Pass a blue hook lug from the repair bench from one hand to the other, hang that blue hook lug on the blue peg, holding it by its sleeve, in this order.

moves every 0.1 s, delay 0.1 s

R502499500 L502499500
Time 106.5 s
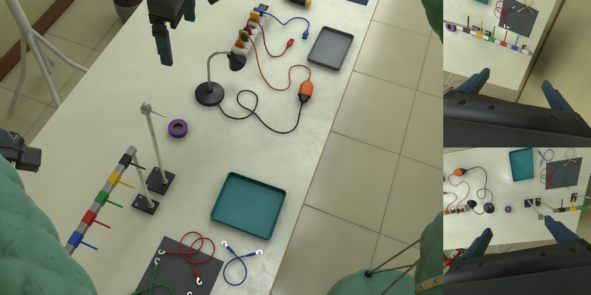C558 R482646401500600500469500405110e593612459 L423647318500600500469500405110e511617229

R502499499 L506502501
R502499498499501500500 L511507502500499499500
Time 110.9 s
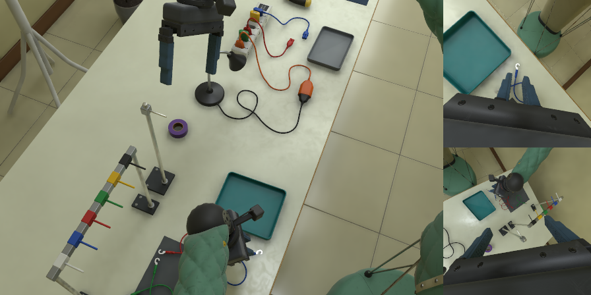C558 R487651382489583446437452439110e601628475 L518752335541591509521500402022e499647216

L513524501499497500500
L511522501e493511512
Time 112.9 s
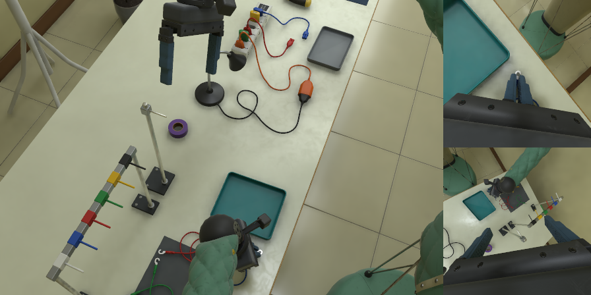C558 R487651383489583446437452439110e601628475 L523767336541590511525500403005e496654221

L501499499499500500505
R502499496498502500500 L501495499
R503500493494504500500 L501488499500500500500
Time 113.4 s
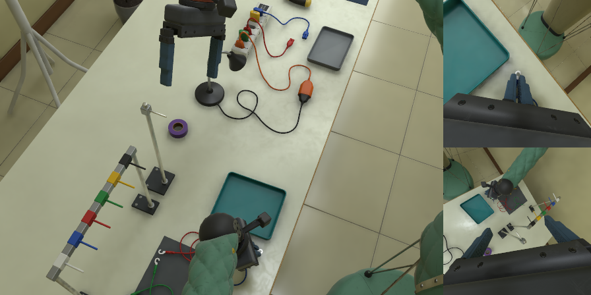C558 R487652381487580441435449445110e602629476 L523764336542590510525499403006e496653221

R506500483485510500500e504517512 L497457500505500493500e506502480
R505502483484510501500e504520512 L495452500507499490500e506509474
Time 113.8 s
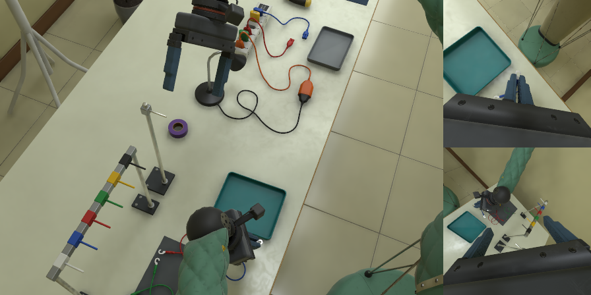C558 R489653374476565428428438467103e606634481 L522745337551584517526504403006e500651212

R505501483483511500496 L492443501509499485500e504514479
R505501483483511500500 L492443501509499485500e503513484
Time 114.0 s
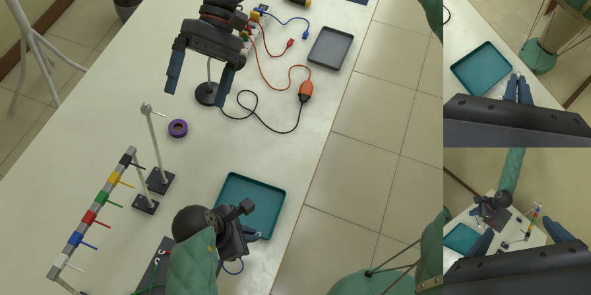C558 R490653370470556423426435482099e609637484 L520733337559578523527507404006e501653206

R505501484483511500496 L492442501509499485500e502513487
R505501484483511500500 L492441501509499485500e501512490
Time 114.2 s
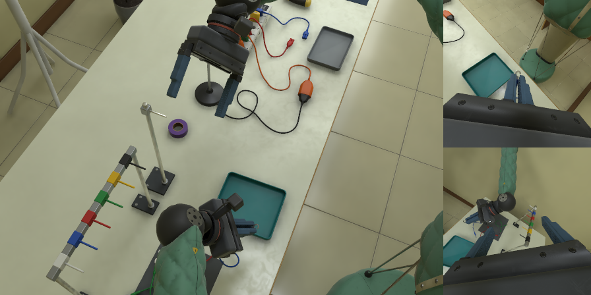C558 R490654367464546419425434496095e611640486 L518721337567569528529511405006e503654201

R505501485484511500496 L491443501509499485500e499512495
R505501485484511500500 L488443501510499485500e498511498
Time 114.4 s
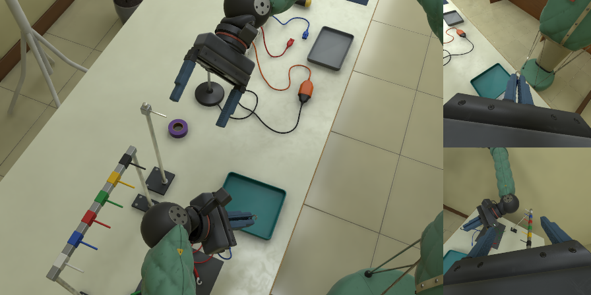C558 R491654364457536417425434510091e613643488 L516709338573560532531513406006e504656198

R505501485483511500496 L482446500509499485500e497510500
R505502486483511500500 L476449499508499486500e496509503
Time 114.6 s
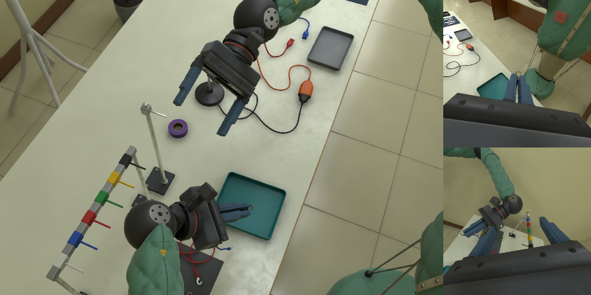C558 R492655361450526417427436524087e614644489 L513698338579550537533517407006e504657197

R505502486483511500496 L471451500508499487500e494510507
R505501486484511500500 L470453500508499488500e493509510
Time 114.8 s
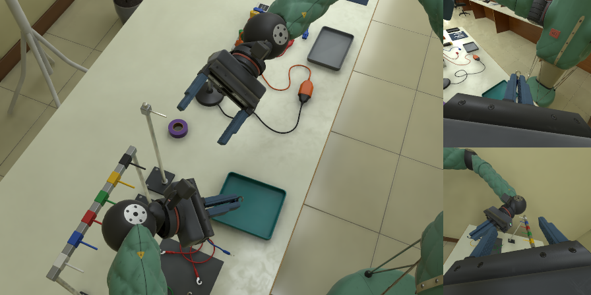C558 R493655358443516419429440538083e615645489 L507687338583540540536518408006e504658196

R505501486484511500496 L468453499508499488500e492508513
R506501486484511501500 L467452499508499487500e491508515
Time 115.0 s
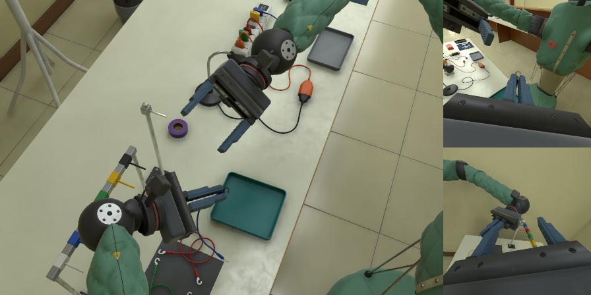C558 R493656355437507423433446550079e615644489 L500677338585530542538520410006e503659197

R505501487483511501496 L467453499508499487500e491507516
R503500487484511500500 L468453500508499488500e490506519
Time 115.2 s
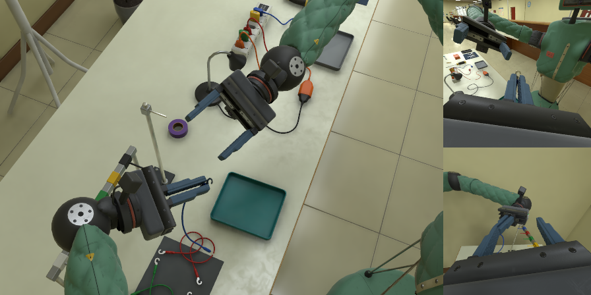C558 R494657352431497428438452562075e613643488 L493667337587520545540522411006e502660199

R497499486485510500496 L470455500507499488500e491504519
R490496484486509500500 L472458499506499489500
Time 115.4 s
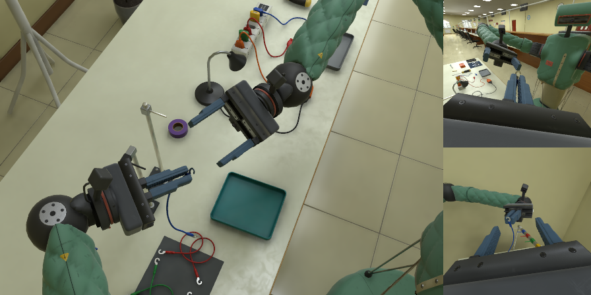C558 R494657350425489434443460572071e610644487 L486658337588510546543523413006e501661201

R482493484487508500496 L479469499505499492500
R478491485489507500500 L486479500504499494500
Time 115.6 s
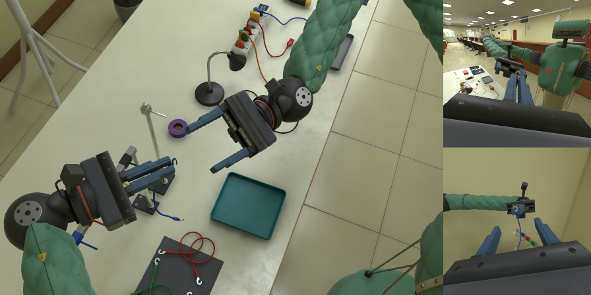C558 R491656346421483441447468579067e603644484 L480650337588502547545523414006e500661204

R482492488493506501496 L494490500
R489494493496504501500
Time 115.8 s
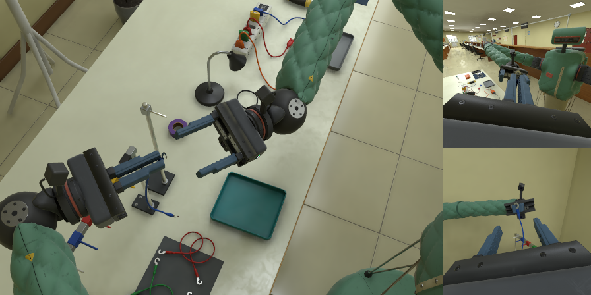C558 R486655343419479446451474583063e596645480 L477646337588498547546524415006e499662206

R496495497497502500496
L503498501
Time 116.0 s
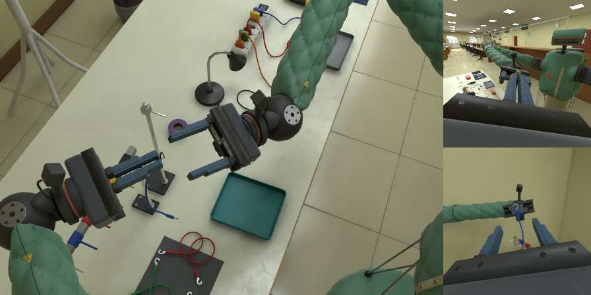C558 R484654342417477449454476585059e592644478 L477646337588497547547524415006e499662206

R502498501500500500496
hold
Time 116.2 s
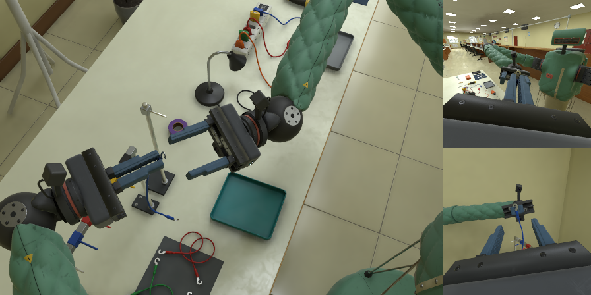C558 R484654342417477449454476585055e591644478 L478646337588497547547524415006e499662206

R501499501500500501496
hold
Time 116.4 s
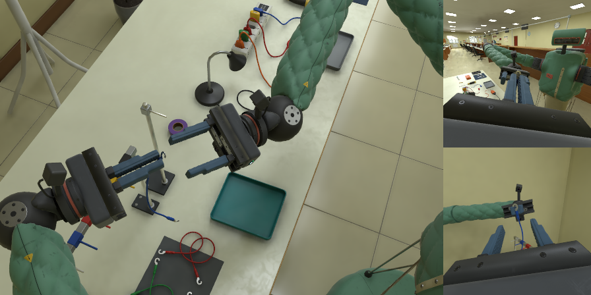C558 R484654342417477449454476585051e591644478 L477646337588497547547524415006e499662206

R502499500500500500496 L502498501
L503498502
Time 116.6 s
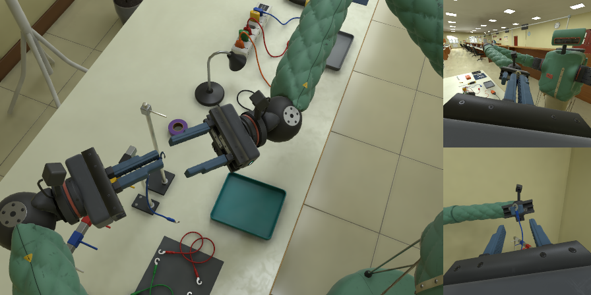C558 R483654342417477449454476585047e591645478 L477646337588497547547524415006e499662206

R502498500500500500496
hold
